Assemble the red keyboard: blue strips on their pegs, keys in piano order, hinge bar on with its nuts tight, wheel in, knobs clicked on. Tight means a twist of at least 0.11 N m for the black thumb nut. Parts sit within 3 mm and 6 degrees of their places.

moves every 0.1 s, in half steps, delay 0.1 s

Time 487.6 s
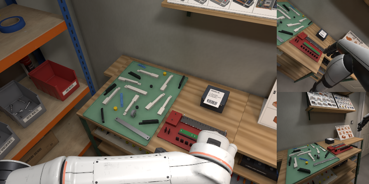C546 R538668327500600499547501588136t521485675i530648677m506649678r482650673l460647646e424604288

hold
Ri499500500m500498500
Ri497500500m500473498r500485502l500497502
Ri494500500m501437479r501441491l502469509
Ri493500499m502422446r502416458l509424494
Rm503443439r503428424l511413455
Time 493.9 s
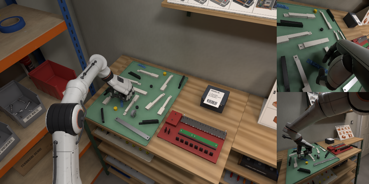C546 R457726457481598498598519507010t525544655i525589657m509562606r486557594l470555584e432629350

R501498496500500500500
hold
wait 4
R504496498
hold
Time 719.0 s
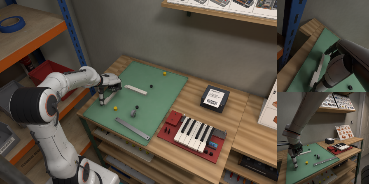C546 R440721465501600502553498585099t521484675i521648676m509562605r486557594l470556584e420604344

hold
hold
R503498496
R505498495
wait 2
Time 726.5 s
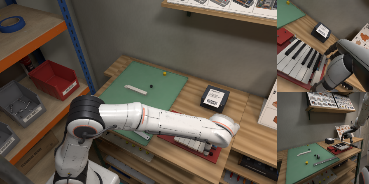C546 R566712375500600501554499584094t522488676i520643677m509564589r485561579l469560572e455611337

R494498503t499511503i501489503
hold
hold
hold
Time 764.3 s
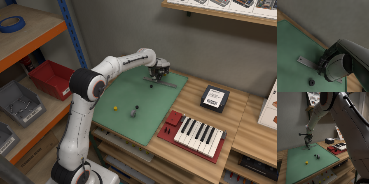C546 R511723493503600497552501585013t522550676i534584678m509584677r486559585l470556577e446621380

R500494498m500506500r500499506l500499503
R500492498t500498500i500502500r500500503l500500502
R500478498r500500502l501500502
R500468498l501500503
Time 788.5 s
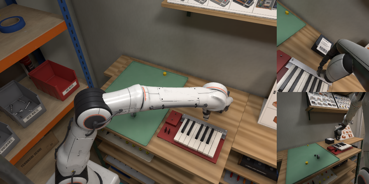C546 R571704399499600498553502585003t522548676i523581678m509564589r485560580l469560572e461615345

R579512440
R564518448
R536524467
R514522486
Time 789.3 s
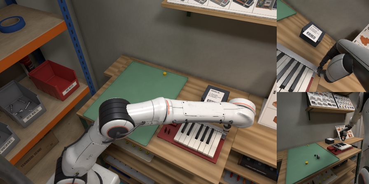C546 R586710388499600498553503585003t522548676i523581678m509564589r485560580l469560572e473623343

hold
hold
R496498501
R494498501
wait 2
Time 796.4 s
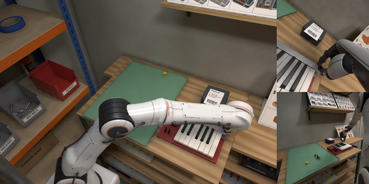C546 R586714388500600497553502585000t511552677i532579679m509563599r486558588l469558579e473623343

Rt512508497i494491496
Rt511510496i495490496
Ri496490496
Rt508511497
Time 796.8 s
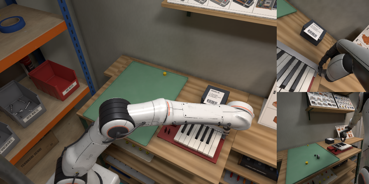C546 R586714388500600497553502585002t520549677i524582679m509563599r486558588l469558579e474623343

Rt503499500i498501500
Rt502496500i499504500
Rt501495500i499504500
Rt497497500i503503500
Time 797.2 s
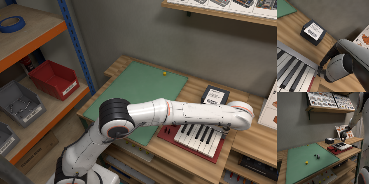C546 R586714388500600498553502585006t523547677i522584679m509564599r486558588l469558579e473623343

Rt490500500i509500500
Rt485505500i513496500
Rt486508500i513493500
Rt494509499i506492499
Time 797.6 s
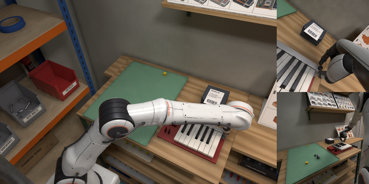C546 R586714388500600497553502585005t511547677i533584679m509563599r486558588l469558579e473623343

Rt502510499i499491498
Rt508511498i494489497
Rt510507499i495492498
hold
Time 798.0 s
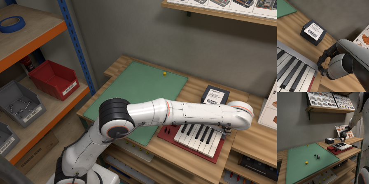C546 R586714388500600497553502585000t509555676i535576678m509563599r486558588l469558579e473623343

Rt510505499i497493497
Rt511506499i496493497
Rt512506498i495493497
Rt512507498i494493497
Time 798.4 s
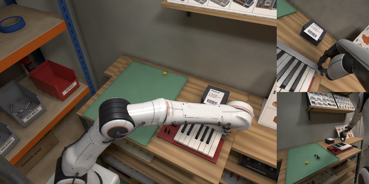C546 R586714388500600498553502585000t511553676i532578679m509563599r486558588l469558579e473623343

Rt512508497i494492496
Rt512510496i495491496
hold
Rt505500500i498500500
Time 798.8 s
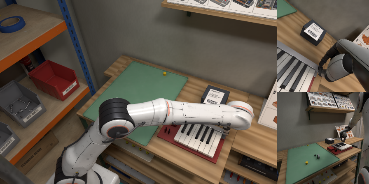C546 R586714388500600497553502585002t519549676i524582679m509563599r486558588l469558579e473623343

Rt503497500i499502500
Rt502495500i499504500
Rt499496500i500503500
Rt492499500i506501500
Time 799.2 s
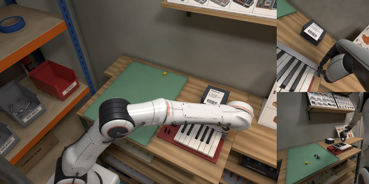C546 R586714388500600497553502585007t523546676i522585679m509563599r486558588l469558579e473623343

Rt486503500i512497500
Rt485507500i514494500
Rt490508500i509493500
Rt499509500i502492499
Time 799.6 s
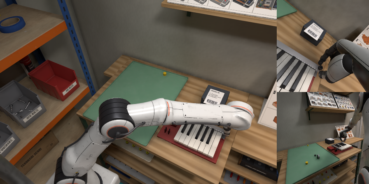C546 R586714388500600497553502585003t508549677i536582679m509563599r486558588l469558579e473623343

Rt507511499i496489498
Rt509511498i494489496
Rt509506499i495493498
Rt510506499i496493497
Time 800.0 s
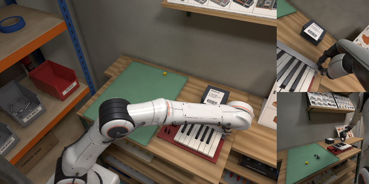C546 R586714388500600497553502585000t509555676i534576679m509563599r486558588l469558579e473623343

Ri496494497
Rt511506498i495493497
Rt512507497i495493496
Rt513507497i495492496
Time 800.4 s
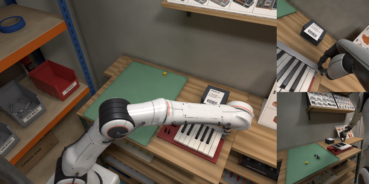C546 R586714388500600498553502585000t512552677i529580679m509563599r486558588l469558579e473623343

Rt512509497i495491496
Rt511510497
hold
Rt504499499i499501500
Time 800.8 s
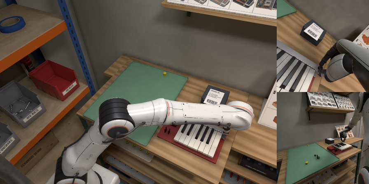C546 R586714388500600497553502585002t521549677i523582679m509563599r486558588l469558579e473623343

Rt502496499i499504500
Rt501495500i499504500
Rt495497500i503503500
Rt489501500i510499500
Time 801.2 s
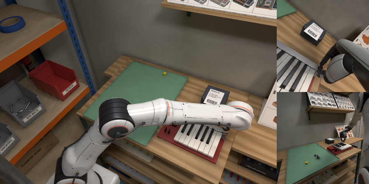C546 R586714388500600497553502585009t522545676i523586679m509563599r486558588l469558579e473623343

Rt485506500i514495500
Rt487508500i512493500
Rt495509500i505492499
Rt504510499i498490498
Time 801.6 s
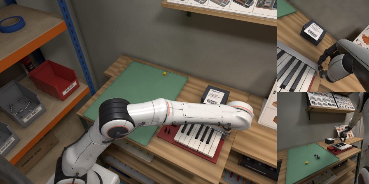C546 R586714388500600497553502585000t507551676i537581679m509563599r486558588l469558579e473623343

Rt509511499i494488497
Rt510506499i495492498
hold
Rt510506499i496493497
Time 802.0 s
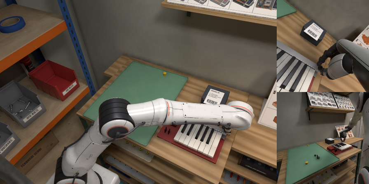C546 R586713388500600497553502585000t509554676i534577679m509563599r486558588l469558579e473623343

Rt510506498i495493497
Rt511506498i494493497
R498500498t512507497i494492496
Rt513509497i495491496
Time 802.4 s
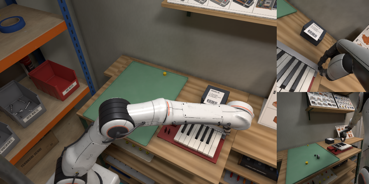C546 R586714388500600498553502585000t512551676i529579679m509563599r486558588l469558579e473623343

Rt512510497i496490496
Rt510511497
Rt505499500i498500500
Rt503497500i499503500
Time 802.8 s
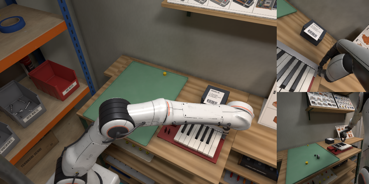C546 R586714388500600498553502585003t522549677i523582679m509563599r486558588l469558579e474623343

Rt501495500i499504500
Rt498497499i502503499
Rt491499500i508501500
Rt486504500i513497500
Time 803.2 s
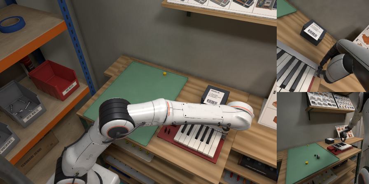C546 R586714388500600497553502585008t522545676i523586678m509564599r486558588l469558579e474623343

Rt485507500i513493500
Rt492508499i508492499
Rt500510499i500491498
Rt507511499i495489498
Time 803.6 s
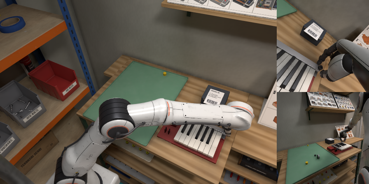C546 R586714388500600497553502585000t507552676i538579678m509563599r486558588l469558579e474623343

Rt509511499i494489497
Rt510506500i496493498
Rt510505499i496493497
Rt511505498i496493497
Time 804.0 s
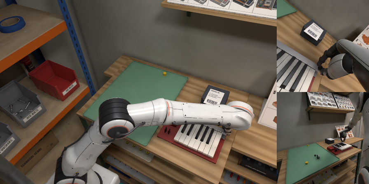C546 R586714388500600498553502585000t509555677i534577679m509563599r486558588l469558579e473623343

Rt511506498i495493497
Rt512507497i494492496
Rt512508497i494492496
Rt512509497i495491496
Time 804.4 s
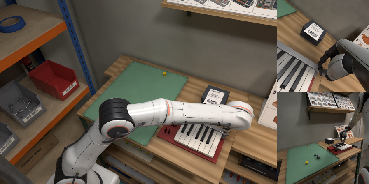C546 R586714388500600498553502585000t514551676i529580679m509563599r486558588l469558579e474623343

Rt510511497
Rt508511497i499489497
Rt503498500i498502500
Rt502495500i498504500
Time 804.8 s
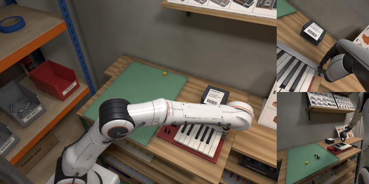C546 R586714388500600498553502585003t522549677i523583679m509563599r486558588l469558579e474623343

Rt500495500i500504500
Rt494497500i505502500
Rt488502500i511498500
Rt485507500i514494500
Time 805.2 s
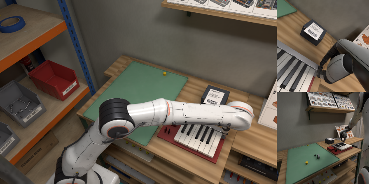C546 R586714388500600497553502585009t519544677i525586679m509563599r486558588l469558579e474623343

Rt489509499i510492499
Rt497509499i503492499
Rt505510499i497490498
Rt509510499i495489497
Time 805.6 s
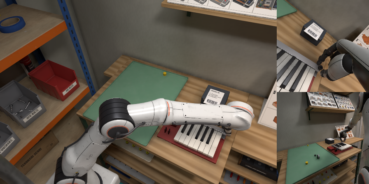C546 R586714388500600497553502585000t507554676i537577678m509563599r486558588l469558579e474623343

Rt510506500i496492498
Ri496493497
Rt510506499i496493497
Rt511506498i495493497
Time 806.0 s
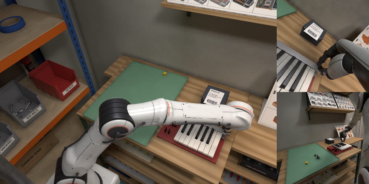C546 R586714388500600497553502585000t510554677i534577679m509563599r486558588l469558579e473623343

Rt512506497i494493496
Rt513507497i494492496
Rt512509497i494491496
Rt511510497
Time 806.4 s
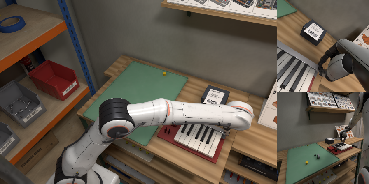C546 R586714388500600497553502585001t516550676i527581679m509563599r486558588l469558579e474623343

Ri498489497
Rt504499500i499501500
Rt502496500i499503500
Rt501495499i499504499
